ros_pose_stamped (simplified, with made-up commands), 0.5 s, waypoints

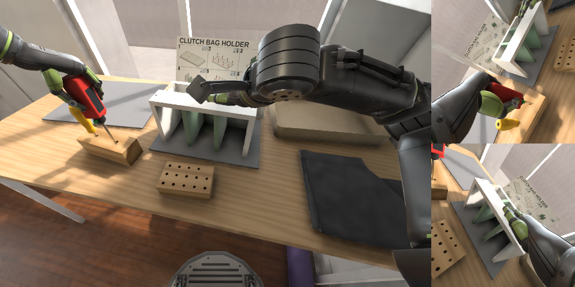R 408 -28 197, 11 3 -99, 94 31 12, 29, tips 56 104 74, 27 143 97, 4 153 102, -18 145 98, -40 123 85. L 466 338 226, 7 5 -100, -69 72 -2, 26, tips 41 -29 120, 16 -75 126, 3 -65 124, -12 -63 121, -28 -88 110. Base. Head 0 47. Camera 99 1 454, 68 0 -73, 0 -100 0
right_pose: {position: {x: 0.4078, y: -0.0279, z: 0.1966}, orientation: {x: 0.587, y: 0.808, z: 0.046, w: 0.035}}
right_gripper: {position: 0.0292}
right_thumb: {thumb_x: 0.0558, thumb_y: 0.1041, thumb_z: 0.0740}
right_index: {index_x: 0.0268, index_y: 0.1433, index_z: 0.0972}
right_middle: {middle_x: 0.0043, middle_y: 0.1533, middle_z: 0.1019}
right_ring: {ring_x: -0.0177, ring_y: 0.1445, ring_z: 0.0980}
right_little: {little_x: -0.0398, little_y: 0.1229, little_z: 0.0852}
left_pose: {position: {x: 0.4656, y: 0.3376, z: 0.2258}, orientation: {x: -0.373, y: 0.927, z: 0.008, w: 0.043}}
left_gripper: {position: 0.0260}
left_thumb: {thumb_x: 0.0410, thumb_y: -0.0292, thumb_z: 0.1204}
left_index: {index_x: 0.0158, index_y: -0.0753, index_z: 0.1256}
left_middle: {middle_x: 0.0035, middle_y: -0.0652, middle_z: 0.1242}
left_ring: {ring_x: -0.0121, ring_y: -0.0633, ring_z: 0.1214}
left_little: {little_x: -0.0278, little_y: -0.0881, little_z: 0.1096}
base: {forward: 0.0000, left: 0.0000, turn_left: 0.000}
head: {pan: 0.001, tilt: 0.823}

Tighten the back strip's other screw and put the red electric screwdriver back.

right_pose: {position: {x: 0.4083, y: -0.0278, z: 0.1964}, orientation: {x: 0.587, y: 0.808, z: 0.046, w: 0.034}}
right_gripper: {position: 0.0290}
right_index: {index_x: 0.0267, index_y: 0.1432, index_z: 0.0973}
right_middle: {middle_x: 0.0043, middle_y: 0.1534, middle_z: 0.1018}
right_ring: {ring_x: -0.0178, ring_y: 0.1443, ring_z: 0.0983}
right_little: {little_x: -0.0398, little_y: 0.1230, little_z: 0.0851}
left_pose: {position: {x: 0.4667, y: 0.3343, z: 0.2196}, orientation: {x: -0.373, y: 0.927, z: 0.008, w: 0.045}}
left_gripper: {position: 0.0110}
left_thumb: {thumb_x: 0.0328, thumb_y: -0.0527, thumb_z: 0.1129}
left_index: {index_x: 0.0191, index_y: -0.0547, index_z: 0.1210}
left_middle: {middle_x: 0.0040, middle_y: -0.0606, middle_z: 0.1225}
left_ring: {ring_x: -0.0121, ring_y: -0.0623, ring_z: 0.1214}
left_little: {little_x: -0.0279, little_y: -0.0881, little_z: 0.1095}
base: {forward: 0.0002, left: 0.0000, turn_left: 0.000}
head: {pan: -0.001, tilt: 0.822}
